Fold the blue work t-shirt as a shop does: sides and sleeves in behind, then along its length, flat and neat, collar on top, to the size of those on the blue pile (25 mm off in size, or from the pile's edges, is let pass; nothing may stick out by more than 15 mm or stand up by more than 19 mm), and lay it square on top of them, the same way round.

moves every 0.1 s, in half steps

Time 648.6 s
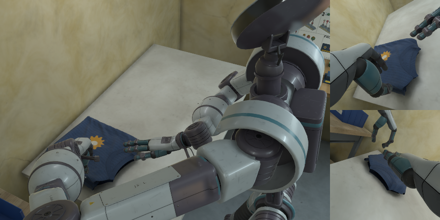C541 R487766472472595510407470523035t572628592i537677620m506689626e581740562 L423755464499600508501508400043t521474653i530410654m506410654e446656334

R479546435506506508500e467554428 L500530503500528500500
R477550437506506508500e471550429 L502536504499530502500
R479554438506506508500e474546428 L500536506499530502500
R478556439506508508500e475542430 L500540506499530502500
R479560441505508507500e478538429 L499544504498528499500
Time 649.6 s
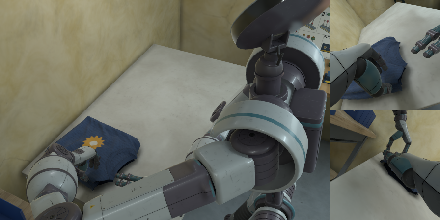C541 R477789447463590522414458529035t572628592i537677620m506689626e570758532 L423772466502600507460507409043t521474653i530410654m506410654e443673344

hold
L500500500
hold
hold
L500502500
L500504500
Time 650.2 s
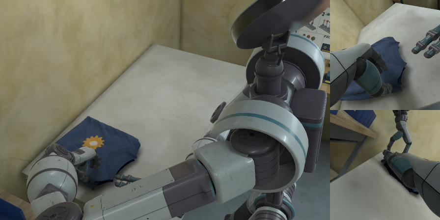C541 R477790446463590522414458529035t572628592i537677620m506689626e570758531 L423772466502600507459507409043t521474653i530410654m506410654e443674344

L500508500
L498510499
L498512499
L500514500
L500514500
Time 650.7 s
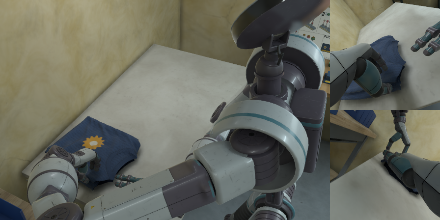C541 R477790446463590522414458529035t572628592i537677620m506689626e570758531 L423775466502600507459507409043t521474653i530410654m506410654e443675344

L500514500
L499512502
L500512503
L499512502
L500512500
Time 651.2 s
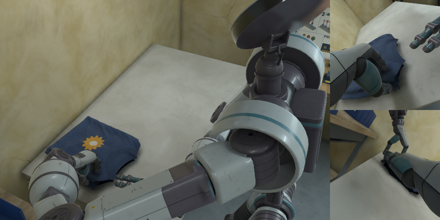C541 R477790446463590522414458529035t572628592i537677620m506689626e570758531 L423778466502600507459507409043t521474653i530410654m506410654e443677345

L500512500
L500510500e498498506
L499508502
L499506502
hold
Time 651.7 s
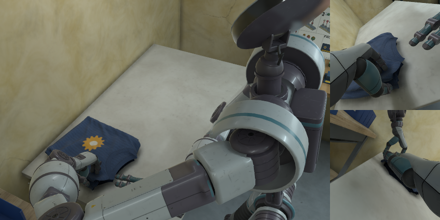C541 R477790446463590522414458529035t572628592i537677620m506689626e570758531 L423780467502600507459507409043t521474653i530410654m506410654e443678346

hold
hold
hold
Lt500498500i500501500m500501500
L502500501t500495500i500504500m500504500
L502500501501500498500
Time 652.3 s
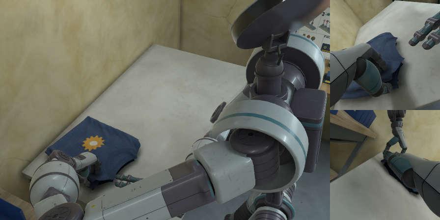C541 R477790446463590522414458529035t572628592i537677620m506689626e570758531 L423780467502600507459507409038t521471653i530412654m506412654e443678346

L503500503t500496500i500504500m500504500
L502502501501500498500t500497500i500504500m500504500
L502502504503500500500t500497500m500504500
Lt500497500i500504500m500504500
L502500501503500500500t500497500i500504500m500504500
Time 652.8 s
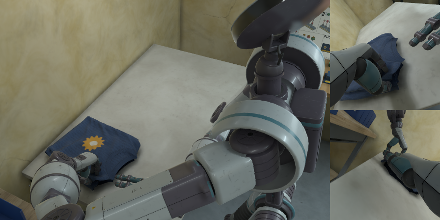C541 R477790446463590522414458529035t572628592i537677620m506689626e570758531 L424781467503600509459509409028t521467653i530418654m506418654e443679346

L502500501t500497500i500504500m500504500
L503502503501500498500t500497500i500504500m500504500
L502502504501500498500t500496500i500504500m500505500
Li500504500m500505500
L502502501503500500500t500496500i500504500m500505500
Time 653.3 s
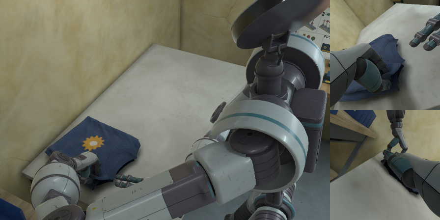C541 R477790446463590522414458529035t572628592i537677620m506689626e570758531 L424781468504599510459511409018t521462653i530424654m506423655e444680346

L502502501t500496500i500504500m500505500
L502502501501500498500t500496500i500505500m500505500
Lt500496500i500505500m500506500
Lt500495500i500505500m500506499
Lt500495500i500506500m500507499
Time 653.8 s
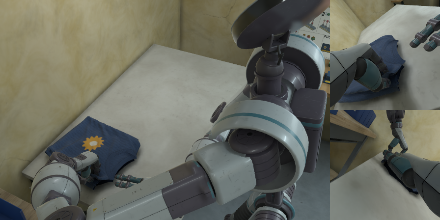C541 R477790446463590522414458529035t572628592i537677620m506689626e570758531 L425781469505599511459512410008t521458653i530430655m506429655e444681346

Lt500495500i500506500m500501499
Lt500494500i500506500
Lt500493499i500507499
Lt500492499i500507498
Lt501493498m500503499
Lt502486495i499510496m500505498
